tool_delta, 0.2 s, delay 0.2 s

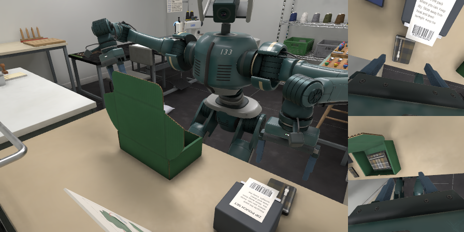R -217 298 858, 26 94 -23, -70 34 63, 65. L 275 393 460, -1 100 -1, -81 0 58, 104. Base. Camera 501, -1 47 88, 100 1 0

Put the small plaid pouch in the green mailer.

R500500500 L499486543501500507500 B500500500
